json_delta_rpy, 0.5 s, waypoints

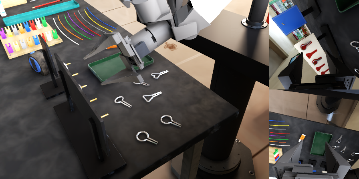R 331 -212 148, 5 -2 -100, -1 100 -2, 75. L 581 -58 107, 95 -10 -28, -21 45 -87, 75. Camera 792 393 453, -44 -62 -65, -79 62 -5

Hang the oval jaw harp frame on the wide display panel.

{"right": {"position": {"x": -0.1, "y": 0.0, "z": 0.0}}, "left": {"position": {"x": -31.0, "y": 29.8, "z": -19.7}, "rotation": {"roll": 30.4, "pitch": 19.7, "yaw": -4.5}}}
